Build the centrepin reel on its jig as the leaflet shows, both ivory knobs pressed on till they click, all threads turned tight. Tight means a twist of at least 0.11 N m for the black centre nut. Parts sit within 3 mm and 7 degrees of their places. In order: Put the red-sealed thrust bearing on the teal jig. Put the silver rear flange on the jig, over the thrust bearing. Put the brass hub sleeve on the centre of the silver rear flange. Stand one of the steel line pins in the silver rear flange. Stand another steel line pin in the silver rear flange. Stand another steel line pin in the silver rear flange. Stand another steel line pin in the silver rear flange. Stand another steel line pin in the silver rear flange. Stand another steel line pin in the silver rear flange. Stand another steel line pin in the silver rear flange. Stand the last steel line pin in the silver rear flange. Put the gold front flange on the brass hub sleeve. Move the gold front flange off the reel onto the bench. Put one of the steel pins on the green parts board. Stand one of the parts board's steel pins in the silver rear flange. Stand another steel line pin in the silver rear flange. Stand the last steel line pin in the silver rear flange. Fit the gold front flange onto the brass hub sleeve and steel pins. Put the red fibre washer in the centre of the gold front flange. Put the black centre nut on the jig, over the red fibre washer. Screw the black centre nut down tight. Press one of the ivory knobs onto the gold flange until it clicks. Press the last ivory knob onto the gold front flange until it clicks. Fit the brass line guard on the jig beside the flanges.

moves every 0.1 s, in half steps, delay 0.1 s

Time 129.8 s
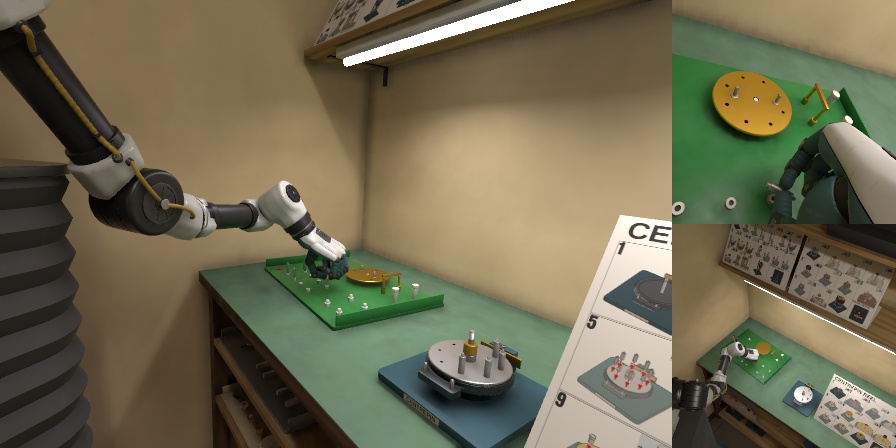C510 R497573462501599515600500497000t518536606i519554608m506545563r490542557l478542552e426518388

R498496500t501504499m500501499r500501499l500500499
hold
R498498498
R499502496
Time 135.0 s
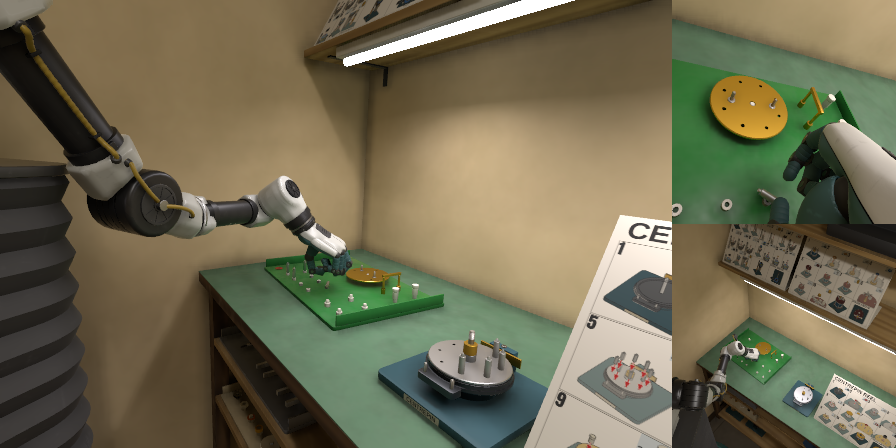C510 R497570461501599515600500496008t518530607i518564608m506543574r490540566l478539560e426518388

hold
hold
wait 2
Rt500498504i499504506
Rt500486514i497517515
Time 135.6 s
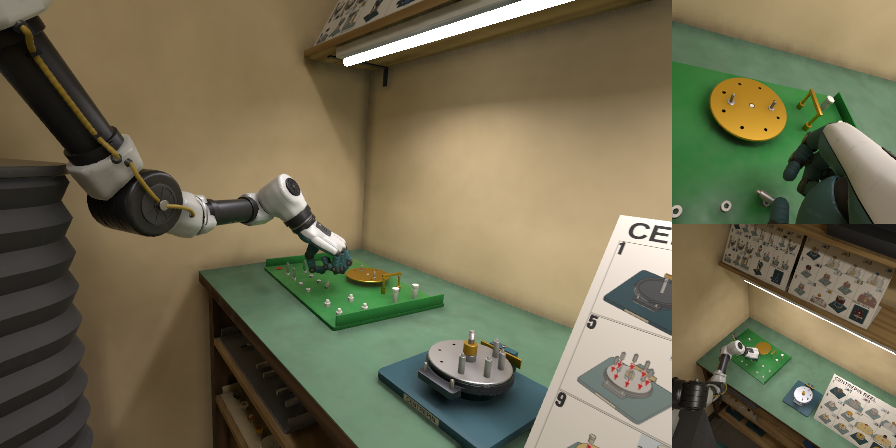C510 R497569461501599515600500497009t518530608i517565610m506543574r490540566l478539560e426518388

Rt501474517i497532515
Rt500465511i499534507
Rt499473503
Rt497485499i501509499
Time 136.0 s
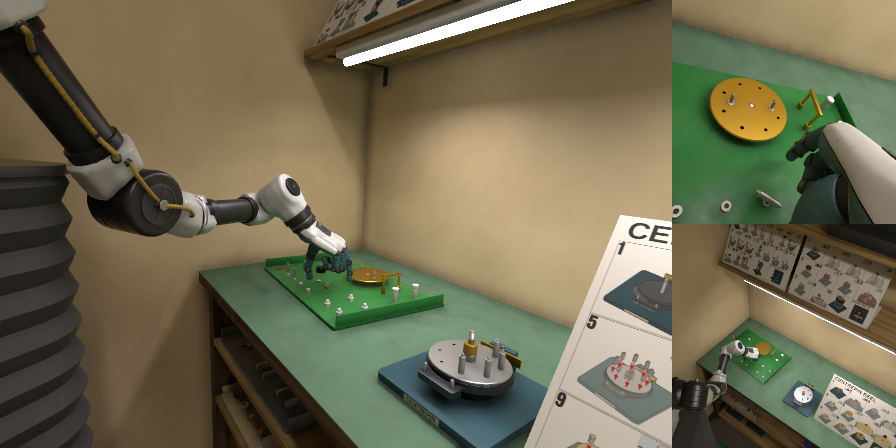C510 R497569461501599515600500497065t518494625i515603624m506543574r490540566l478539560e426518388

Rt497494498
R498496498
hold
Rt500506501i500497501
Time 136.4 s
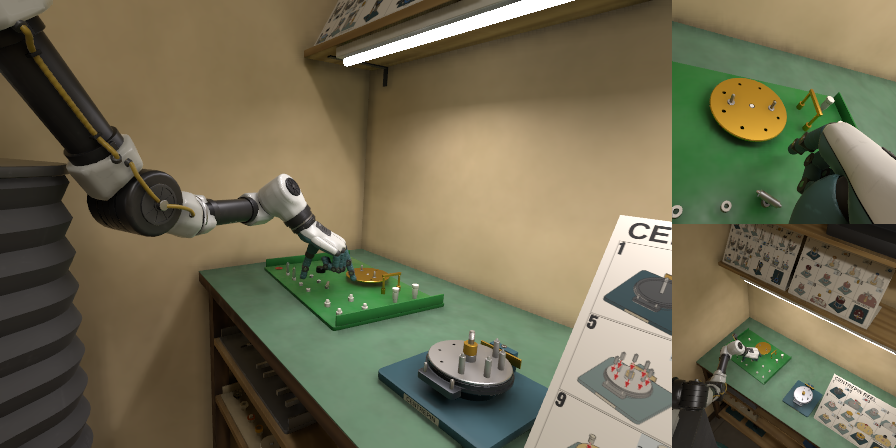C510 R497569461501599515600500497072t515488623i515606624m506543574r490540566l478539560e426518388

R498494498504500499500t500518502i500489502
R497494496508502499500i500485501
R497492494516502498500t500513500i500487500
R495490493524502497500t500512500i500489500
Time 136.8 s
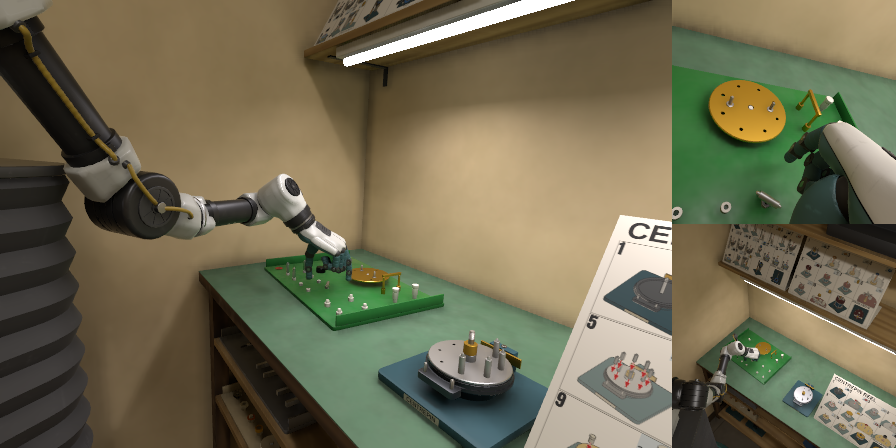C510 R497569461501598520600499496046t515506625i515590625m506543574r490540566l478539560e425520386

R497486492532504497500t500514500i500488500
R497486490536504497500t500514500i500488500
R497484490538504496500t500510500i500488500
R495486491538504496500t500508500i500488500
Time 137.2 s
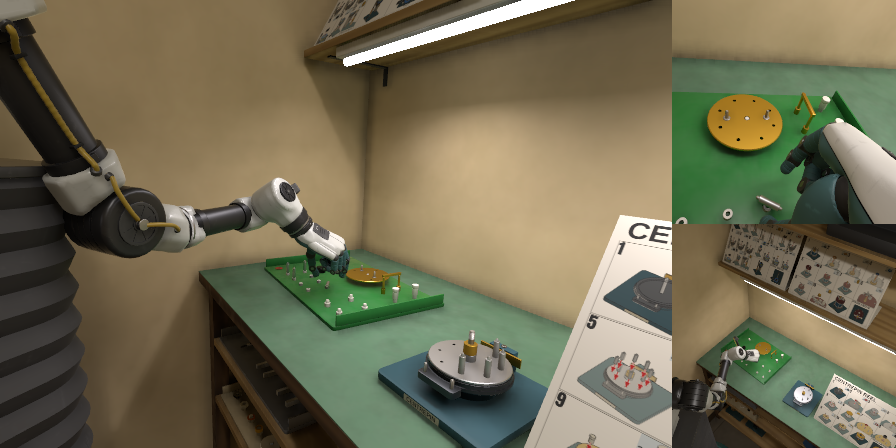C510 R497566460504591541600499493023t515522625i515575625m506543574r490540566l478539560e422525376

R497486490540504498500t500509500i500488500
R497488490540504498500t500503499i500496499
R497494490536504499500t500501500i500497500
R495502493532502497500t500501499i500497499
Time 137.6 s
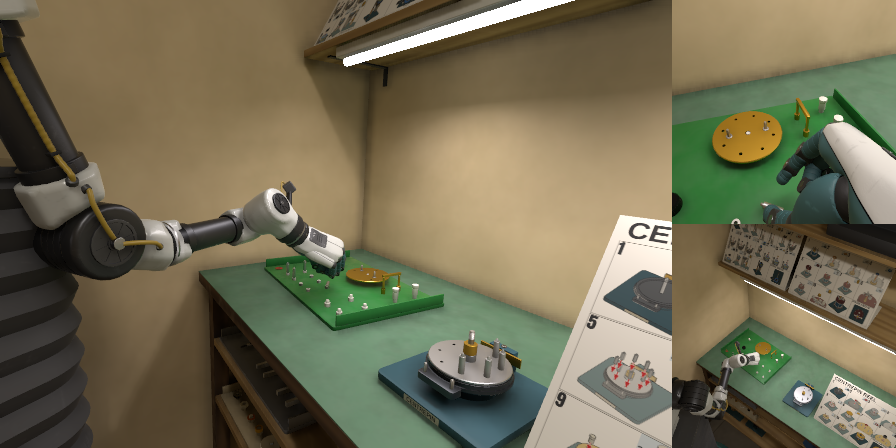C510 R496564459507577563599500490012t515528624i516565625m506543574r490540566l478539560e420529367

R495512497522502499500t500506499i500493499m500500498r500500498l500500498
R496522499t500501500i499500500m499500500r500500501l501500500
R498518500504500499500t500503500i500498500m500500499r500500499l501500499
Rt500498500i500502500m500500501r500500501l500500501
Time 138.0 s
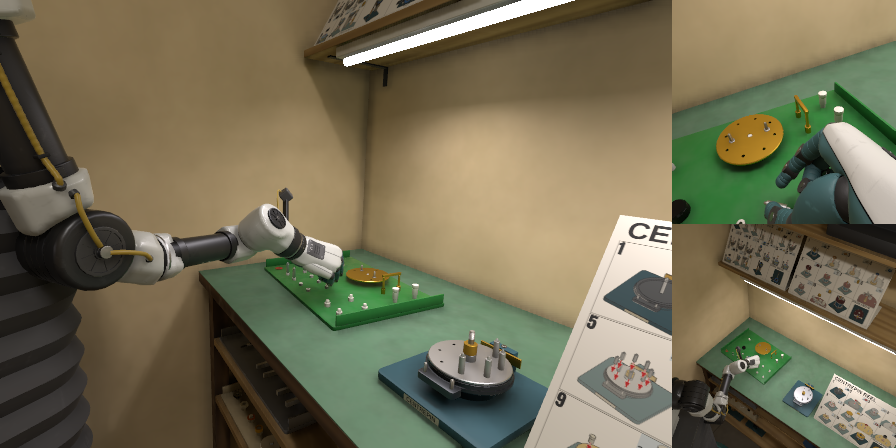C510 R496568459507571570599500489007t515531624i515562625m506543573r490540566l479539559e420529364

Rt500503499i500496499m500500499r500500499l500500499
Rt500499501i500502501m500500501r500500501l500500501
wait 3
R498498500
R500502500
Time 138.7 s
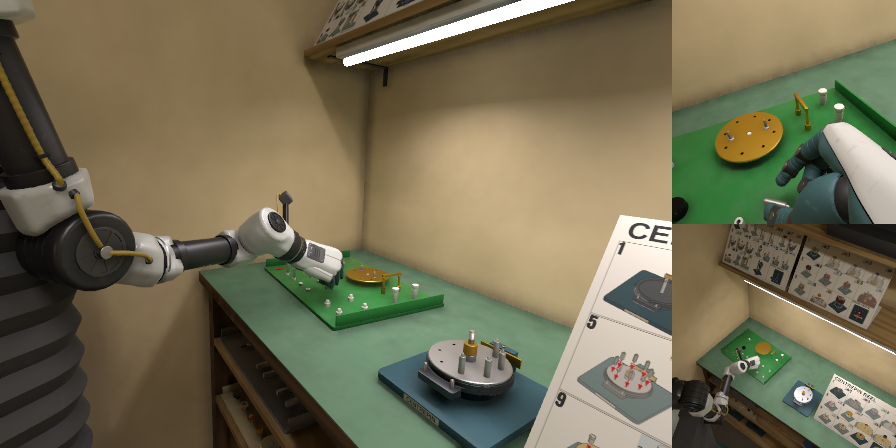C510 R496568459507571570599500489008t515530625i516563626m506543574r490540566l479539560e420529363

R502506500500498500500
R500510500
R498510500
R498510500
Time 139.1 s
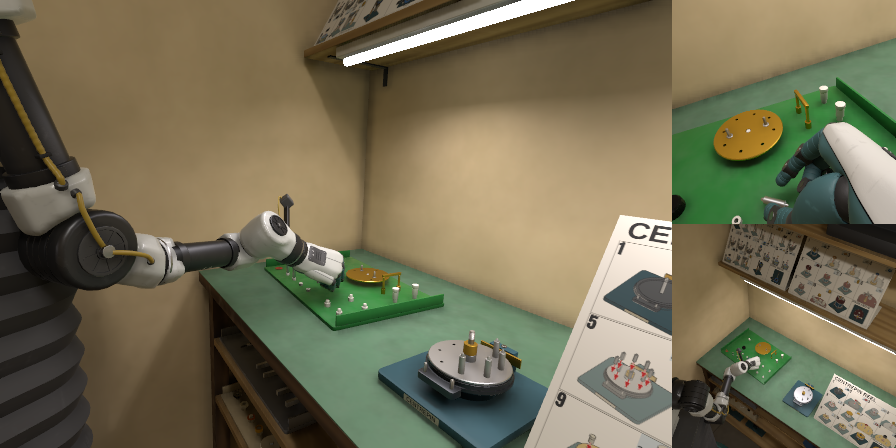C510 R496570459507571571600500490008t515530625i516563626m506543574r490540566l479539560e421529363

R498508500
R498508500
R498506500
R498506498
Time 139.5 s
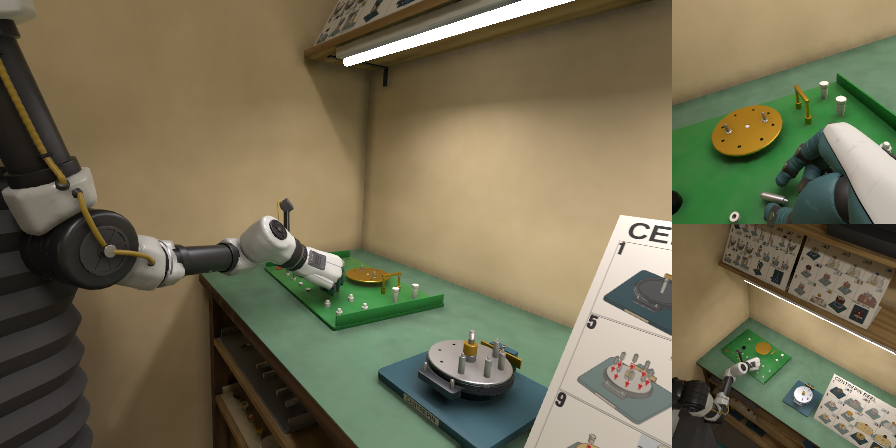C510 R496572459507571571600500490008t515530625i516563626m506543574r490540566l479539560e421529364

R498504498
R498504500
R498502500
hold
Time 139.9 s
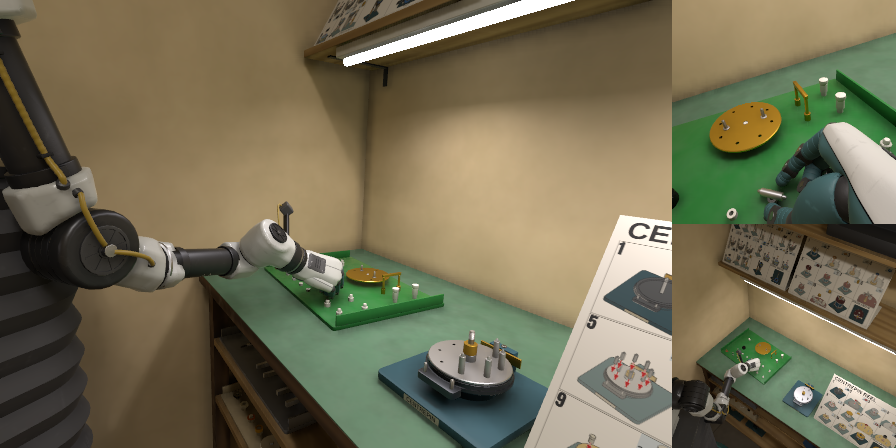C510 R496574459507571571600500490008t515530625i516563626m506543574r490540566l479539560e421529364

hold
Rt500507500i500494500
hold
Rt500506500i501493500
Rt500506500i501494500
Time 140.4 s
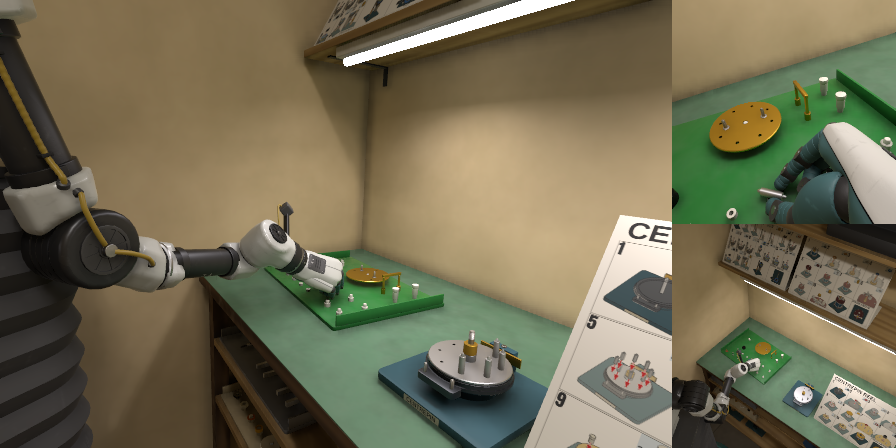C510 R496574459507571571600500490000t515536625i516558626m506543574r490540566l479539560e421529364

Rt500501499i501493499
Rt500505498i500495498r500500499l500500499
Rt501509497i501492497m500500497r500500497l500500497
Rt501510497i501494497l501500497
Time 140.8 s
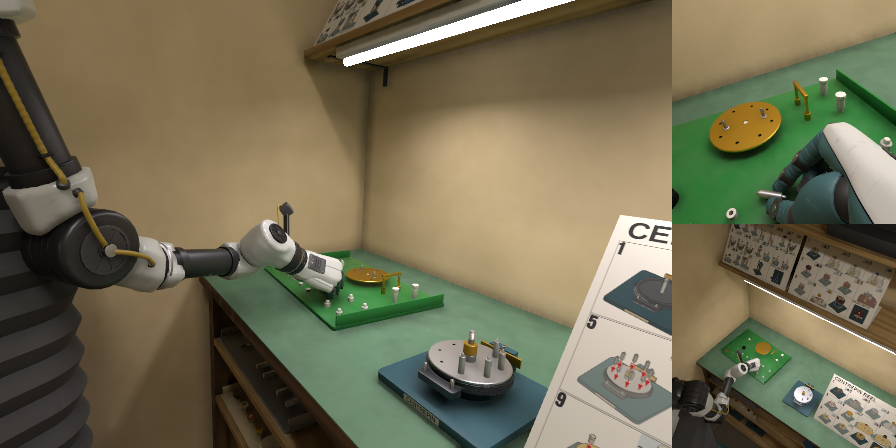C510 R496574459507571571600500490000t515537625i516555626m506543573r490540565l478539558e421529364

Rt501510497i501493497m500500497r500500497
Rt501509497m500500497r500500497l501501498
Ri501492498m500500497l500500498
Rt501508498m500500497r500500497l500500498
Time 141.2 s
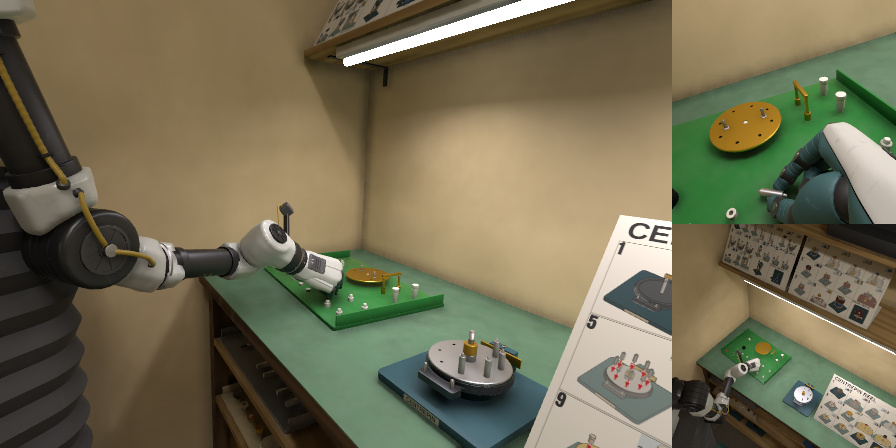C510 R496574459507571570600500490000t515538624i516556626m506544569r490540561l479540555e421529364

Rm500500497l500500498
hold
R498494500m500501498r500501498l500501498
R498488500
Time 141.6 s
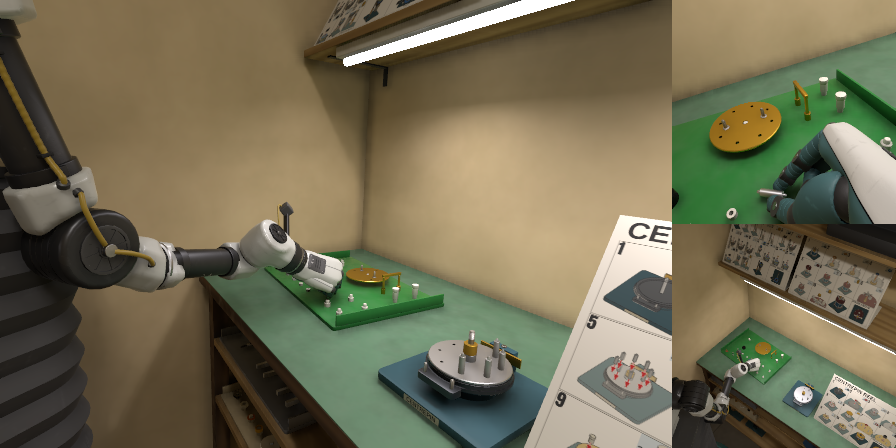C510 R496573459507571571600500490000t515538625i516556626m506544566r490540559l479540553e421529364

R498482500
R498478500m500500499r500502499l500501500
R498474500
R498472498
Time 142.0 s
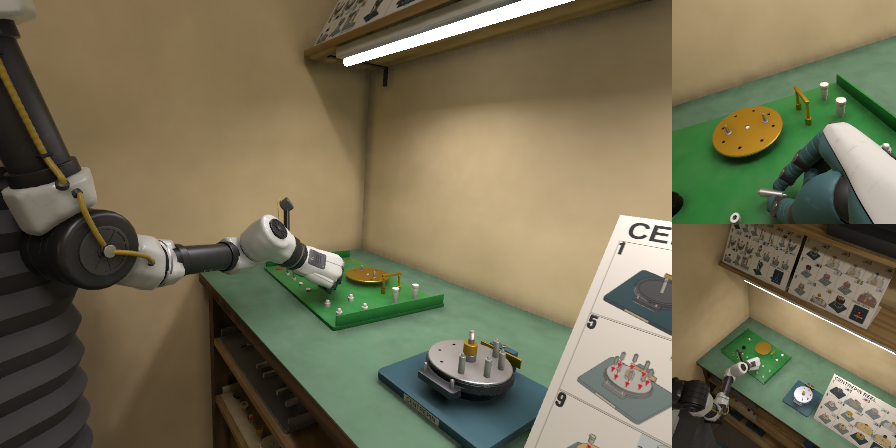C510 R496570459507571571600500490000t515538625i516556626m506545565r490542557l478541552e421529364

R498470498
R498468500
R498474500
hold
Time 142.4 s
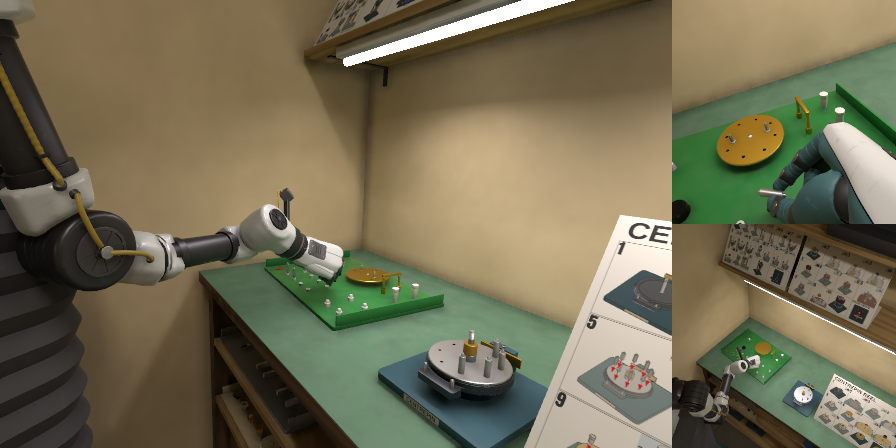C510 R496565459507571571600500490000t515538625i516556626m506545565r490542557l478541552e420529363

hold
hold
hold
R498496500496500499500
R496496501491498495500
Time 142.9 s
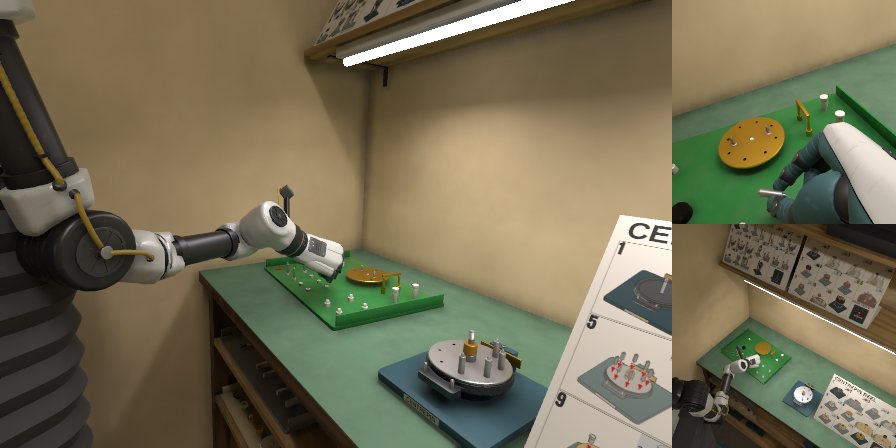C510 R496565459507571570600500490000t515538625i516556626m506545565r490542557l478541552e420529363

R492494501482496490500
R490494501476494485500
R488492502469494482500
R486492502465494483500
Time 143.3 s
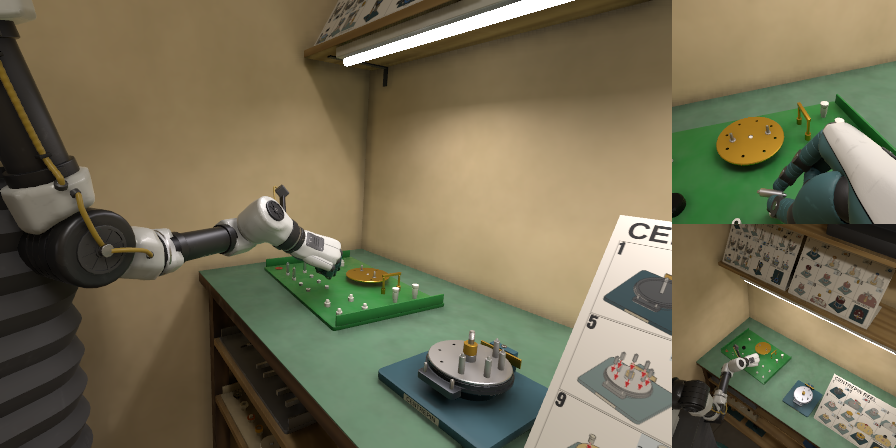C510 R495565459511580559599490494000t515538625i516556626m506545565r490542557l478541552e419529366

R486490504463492483500
R486492504463490483500
R486494502463490483500
R486494502463490485500
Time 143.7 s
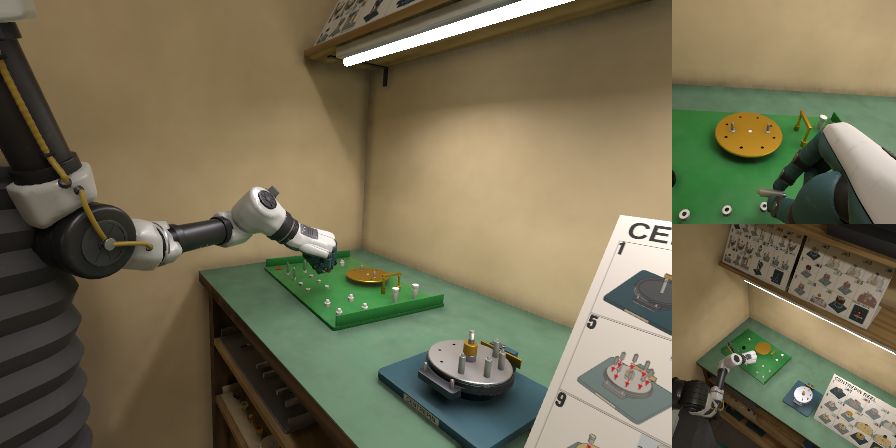C510 R493564459518591539598479504000t515538625i516556626m506545565r490542557l478541552e416528372

R486494502461490485500
R486494504461490485500
R486494504462490487500
R486494502462490487500
